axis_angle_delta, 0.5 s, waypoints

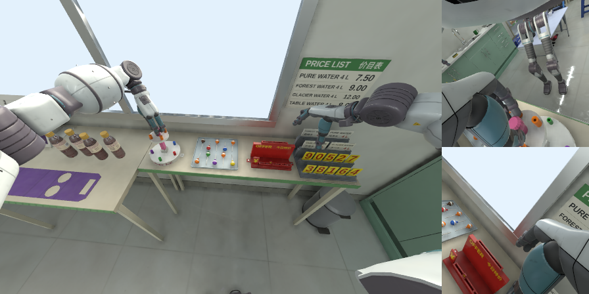R 569 -438 264, 10 2 -99, 98 15 10, 119, tips 21 -14 152, 30 130 154, 6 130 154. L 777 221 204, -1 0 -100, 79 61 -1, 25, tips 21 -35 153, 31 -81 155, 5 -80 155. Base. Camera 175 -13 677, 67 -10 -74, -15 -99 0

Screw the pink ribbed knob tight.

right position: 0.0 0.0 0.0; thumb: 0.0 0.0 0.0; index: 0.0 0.0 0.0; middle: 0.0 0.0 0.0
left position: -0.1 -0.1 0.0; rotation: 0.01 0.00 1.00 51.5; gripper: 4.0; thumb: 0.0 0.7 0.0; index: -0.1 -0.7 0.0; middle: 0.0 -0.8 -0.1
